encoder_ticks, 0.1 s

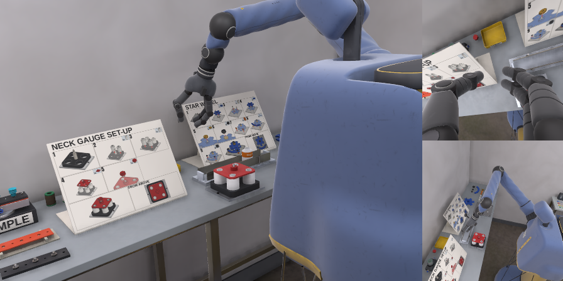R joints 125 25 -102 121 -70 3 -60, 699 30 272, 41 16 -90, -32 -90 -30, 37, tips 0 -30 176, 15 29 178, -15 29 178. Torso joints 616. Base. Camera -524 840 629, 77 -57 -29, -61 -79 -6
3466,2335,891,3422,1248,2085,1362,37,0,-30,176,15,29,178,-15,29,178,616,0,0,2048

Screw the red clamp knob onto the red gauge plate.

3466,2336,891,3423,1249,2085,1363,37,0,-31,177,15,29,178,-15,29,178,616,0,0,2048
